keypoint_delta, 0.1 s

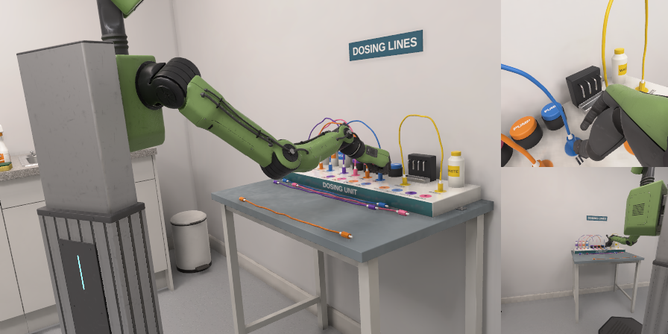R 417 333 1419, 25 75 62, 92 0 -38, 9, tips 15 30 124, 16 63 126, 6 44 74, -10 40 66. Base. Camera 1220, -2 19 98, 100 9 0

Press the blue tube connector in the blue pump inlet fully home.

R500501501495500501504500497t500500500i499500500m500500499r500500500 B500500500
